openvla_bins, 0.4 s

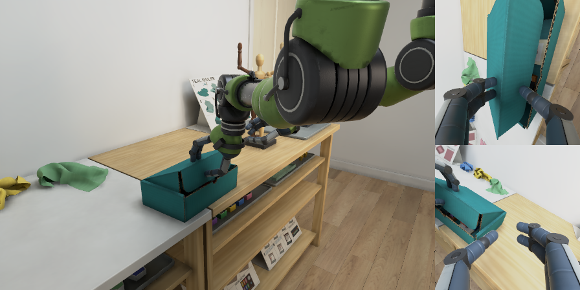R 108 -35 948, -90 29 33, 6 -67 74, 30, tips 0 -24 145, 12 23 147, -12 23 146. L -41 53 815, -56 55 62, 59 79 -17, 36, tips 0 28 146, 12 -25 146, -12 -25 147. Base. Camera 436, -1 -95 -32

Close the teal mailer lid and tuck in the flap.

129 128 128 128 128 128 60 128 128 128 128 128 128 128 128 128 142 134 120 106 138 99 62 128 127 127 128 128 128 128 128 128 128 128 128
